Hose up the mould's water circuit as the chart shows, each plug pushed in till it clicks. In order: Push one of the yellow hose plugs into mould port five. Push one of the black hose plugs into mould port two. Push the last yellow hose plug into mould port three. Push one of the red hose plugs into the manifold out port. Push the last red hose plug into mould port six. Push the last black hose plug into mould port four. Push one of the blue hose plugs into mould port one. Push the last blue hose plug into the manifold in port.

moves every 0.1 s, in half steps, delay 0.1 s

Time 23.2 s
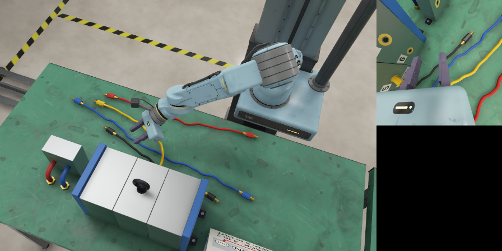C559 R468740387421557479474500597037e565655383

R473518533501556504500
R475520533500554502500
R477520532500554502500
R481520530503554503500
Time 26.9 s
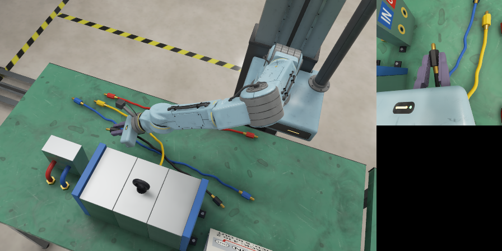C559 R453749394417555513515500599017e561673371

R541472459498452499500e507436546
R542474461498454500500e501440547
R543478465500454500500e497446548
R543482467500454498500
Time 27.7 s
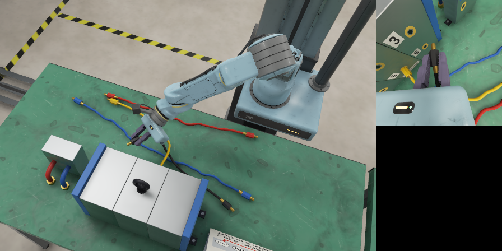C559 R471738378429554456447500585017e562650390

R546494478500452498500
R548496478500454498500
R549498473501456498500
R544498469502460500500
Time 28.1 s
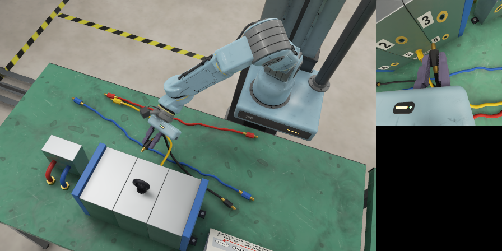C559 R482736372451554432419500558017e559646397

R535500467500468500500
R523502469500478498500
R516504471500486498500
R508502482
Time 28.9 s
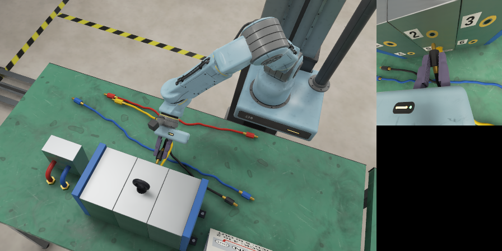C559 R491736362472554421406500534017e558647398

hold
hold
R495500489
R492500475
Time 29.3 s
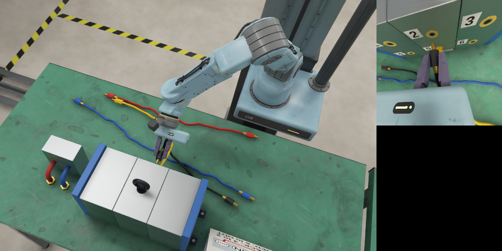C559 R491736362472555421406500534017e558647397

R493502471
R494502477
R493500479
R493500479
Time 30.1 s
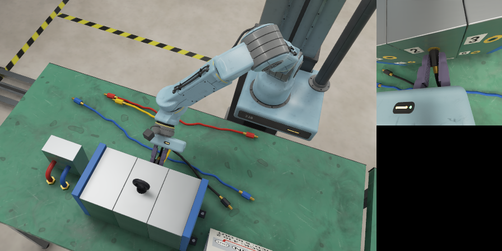C559 R488736354473556422406500533017e558649394

R499500494
R501500504
R503500505
hold
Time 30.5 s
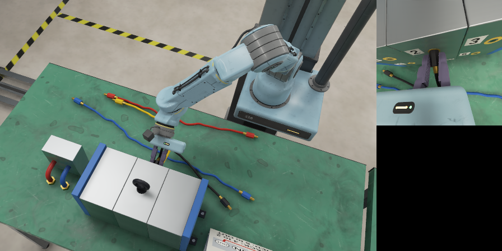C559 R488736354472555421406500534017e558649394

hold
R500500500
hold
hold
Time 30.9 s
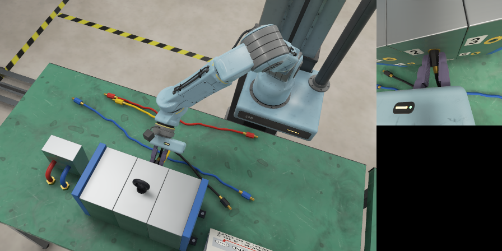C559 R488736354472555421406500534017e558649394

hold
R500500502500500500515
R500500502500500500513
hold
hold
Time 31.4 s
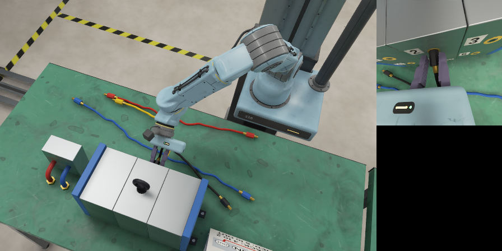C559 R488736354472555421406500534021e558649394

hold
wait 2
R502480516500502500500
R503460536500504500500
R491450564500518500500
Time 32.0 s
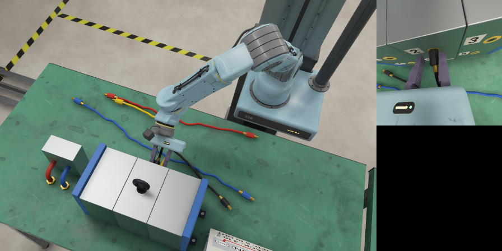C559 R488735355472555421406500534030e559648395

R475458582500534500504
R470472594500546500500
R465488599500552502500
R462504596502554501500
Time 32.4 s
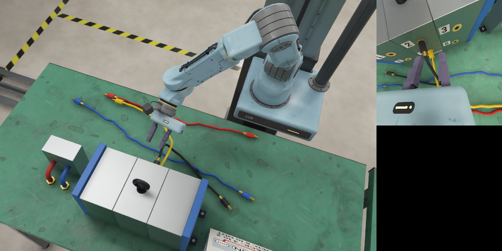C559 R485726369458555427414501550033e564640403

R458516597502554500500
R458524597500554500500
R456532595500554500500
R458536595502554500503
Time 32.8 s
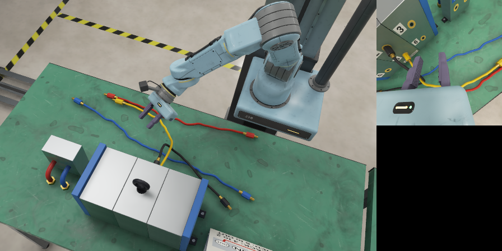C559 R476728393431555453444501583034e564640403

R462540594502554500503
R466542595500554502495
R468544595500556502500
R473544589502554500500
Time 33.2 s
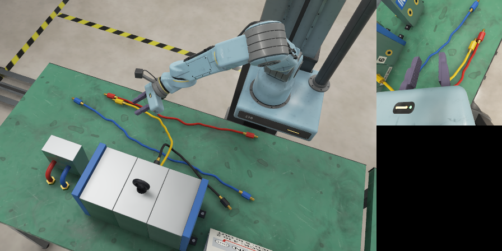C559 R469736412419556480476501597037e558649395

R479542581502552500500
R484536568500546500500
R487530548500536500500
R490522535502526501500
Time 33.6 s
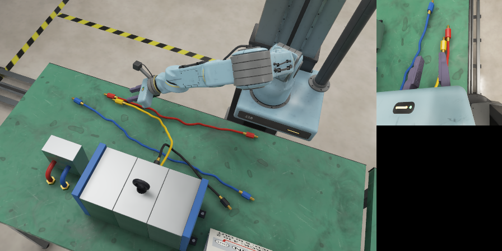C559 R464745432418556515519501598032e551661386

R493516522502518501500
R499508511500510500500
hold
hold
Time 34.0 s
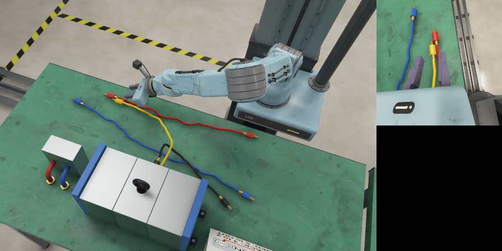C559 R463749437421555528533500594032e549667383

R500500498
hold
hold
R484510500
R465522500
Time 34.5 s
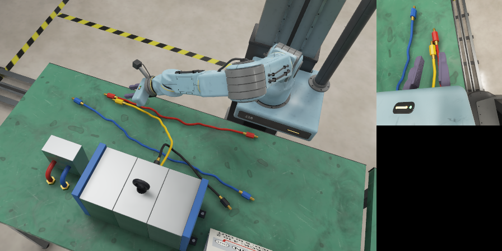C559 R463749437422555528533500594032e549667383

R456538498
R456548498
R470546497
R485538499
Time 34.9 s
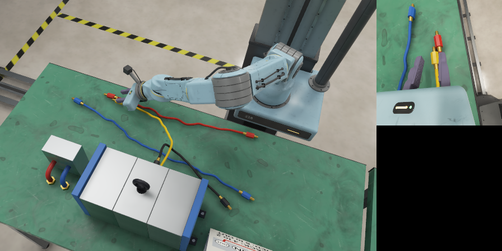C559 R453758437422556528533500594032e542676382

R496526499
R498518499
R495510487
R492506477
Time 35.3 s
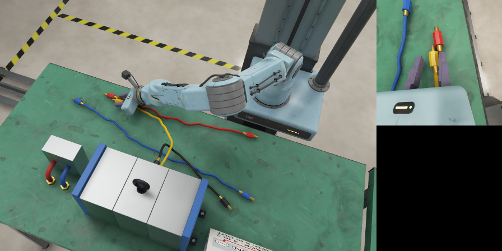C559 R452763437421555528533500594032e538682381

R493510481
R498514490
R499512494
R499512494500498498468
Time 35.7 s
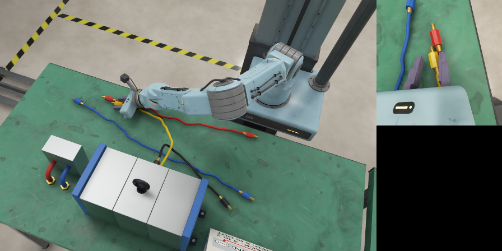C559 R451764434421555528534500594032e539684379

hold
hold
hold
hold
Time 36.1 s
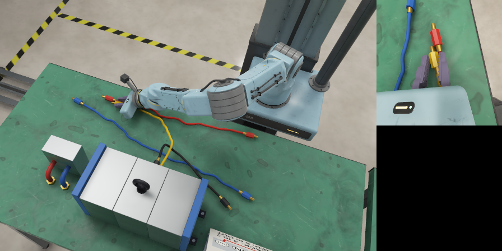C559 R451764434421555528533500594019e539684379

hold
hold
hold
R498488490500490498500
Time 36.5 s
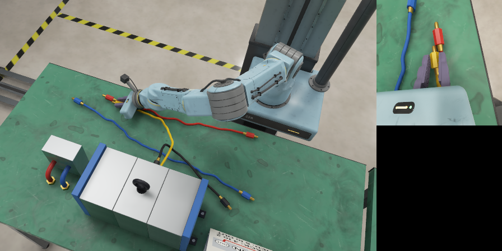C559 R451764433421555528533500594017e539685379

R497464478500480498500
R499440461498468499500
R502432442498456499500e517408551
R507436428500450500500e519412553
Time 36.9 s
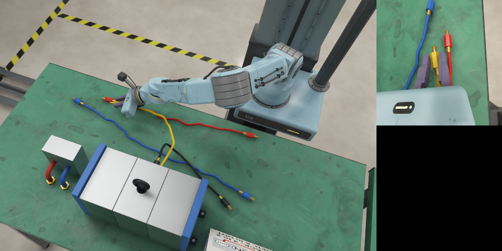C559 R450755427418555512515500599017e541675383

R512446425500450500500e520428547
R518452423500450500500
R521458425500450498500
R523464426498450499500
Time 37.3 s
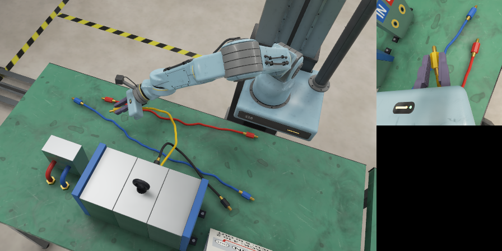C559 R453743411419555481477499597017e546659393

R523470428498450500500
R524476432500450500500
R523480436500450498500
R525484442500450498500
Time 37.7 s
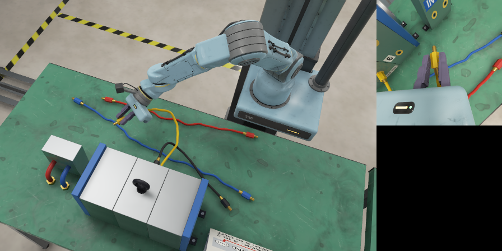C559 R457738397429555456447499585017e547652401

R525488444498450499500
R529492443498450499500
R529496443500450500500
R524498449500458500500
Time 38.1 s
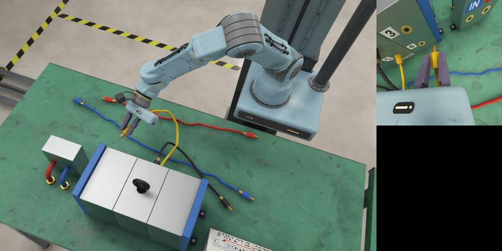C559 R463735384451555433420500559017e545650406

R521500452500468498500
R514502457500478498500
R508502465500486500500
R503502479500492500500
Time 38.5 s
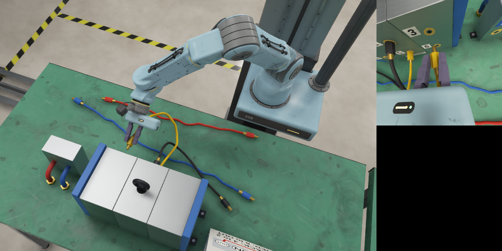C559 R467735372470556422407500536017e543652405

hold
hold
hold
R494500483
R488498468
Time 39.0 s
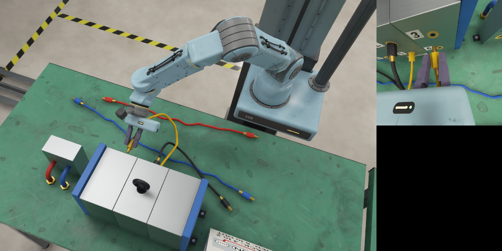C559 R467735371472556422406500534017e542653405

R488500468
R492498477
R493500479
R492500477
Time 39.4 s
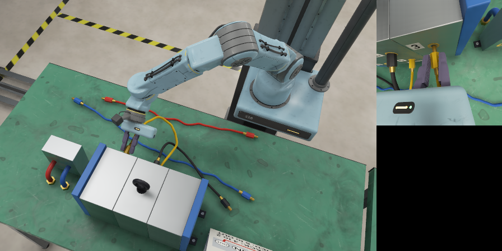C559 R465734365472556422406500534017e542655402

R492500475
R490500476
R490502478
hold
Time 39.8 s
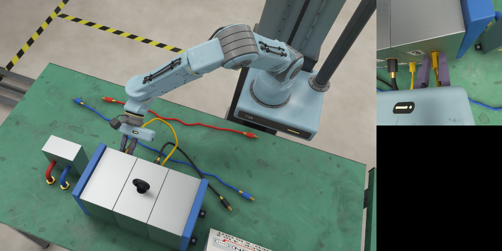C559 R464734362473557422406500533017e542656401

R497500497
R501500504
R501500506
hold
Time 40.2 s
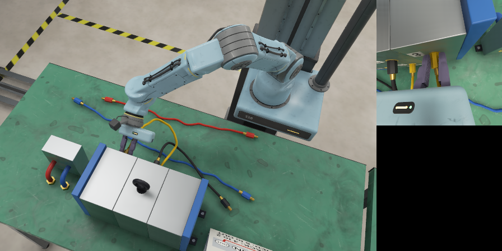C559 R464734361472556422406500534017e542656401

hold
R500500500
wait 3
R500500502500500500514
R500500502500500500513
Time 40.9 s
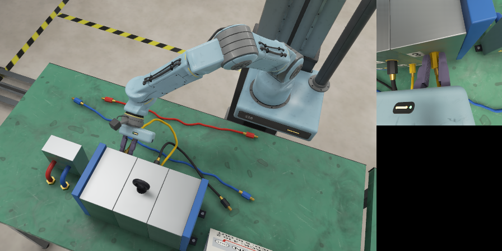C559 R464734361472556422406500534017e542656401

hold
hold
hold
hold
R502478518
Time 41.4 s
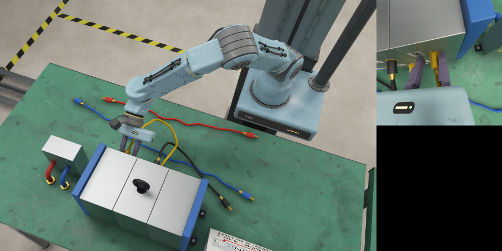C559 R464734362472556422406500534030e542656401

R502456541500506500500
R494450574500522500500
R486462594500538500504
R483480605500548500500
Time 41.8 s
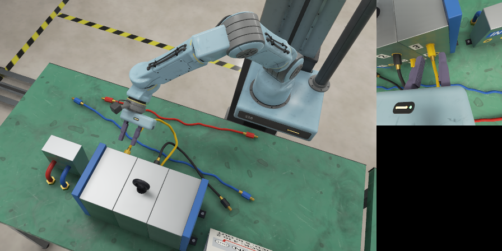C559 R463726373463556425410500544030e545650406

R481496608500554500500
R477512609500558500500
R477522607500558502500
R475534605502558501500
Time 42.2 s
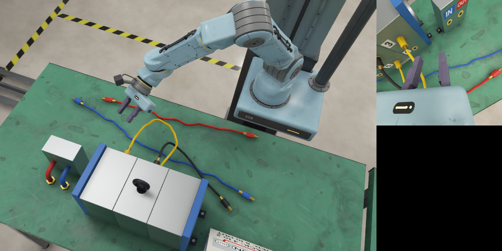C559 R460726394440555443431501573034e550644410

R475542599502558500500
R477548596500558500503
R478552596500558502503
R481554589502558501503
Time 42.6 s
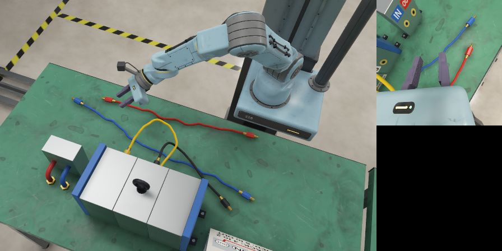C559 R455736419420555478474501596037e547649405

R486552584502556501495
R490542568500548502500
R494534551500538500500
R496526532500528500500
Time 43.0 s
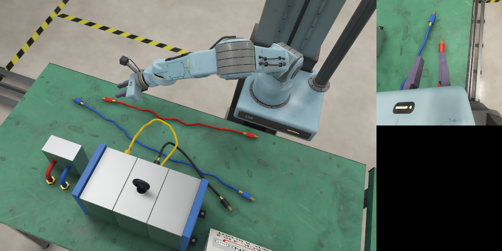C559 R453746436417555510512500599032e542661395

R497518521500520502500
R499510511
R499504502500504500500
hold
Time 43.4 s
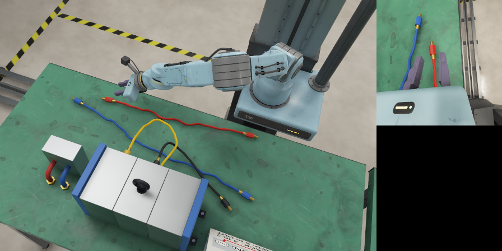C559 R452749440419555520524501597032e540667391

hold
hold
hold
R485512498
R468526496
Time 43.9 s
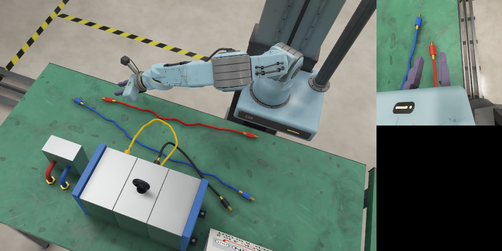C559 R452749440419555520525501597032e540667390

R458542496
R458552496
R468552496
R483544496
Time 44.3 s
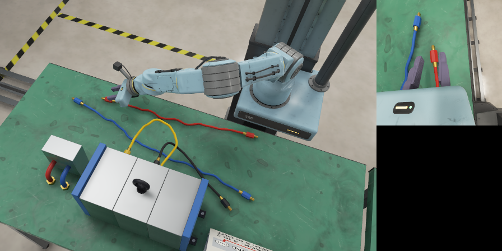C559 R444757439419555520525500597032e533676390

R494532500
R498522500500500500468
R500512498
R499504494
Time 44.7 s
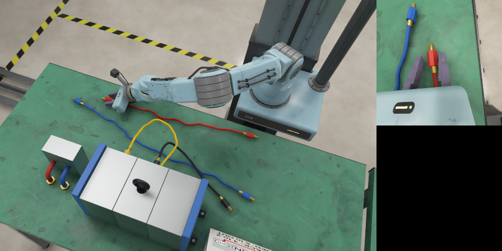C559 R441765439419555520525500597032e530684389

R499500494
hold
hold
hold
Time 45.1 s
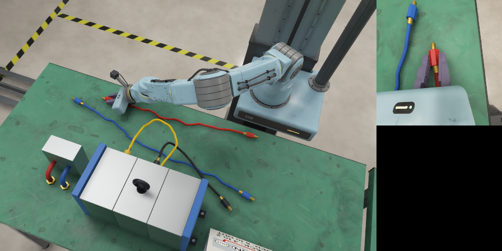C559 R441765438419555520525500597017e530685388

hold
R490478494500498500500
R477460483500494500500
R460452456500486500500
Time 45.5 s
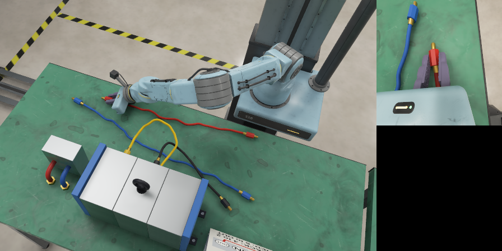C559 R440764437419555520524500597017e530683389

R445456429500476500500
R438468415500468500500
R437478411500462500500
R438490416500458498500e464490556
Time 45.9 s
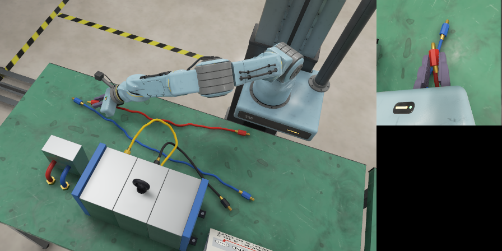C559 R431755427417555509511500599017e530677394

R442494424498456499500e456494571
R447494437498454500500e453500576
R454498446498452500500
R464500453498452500500
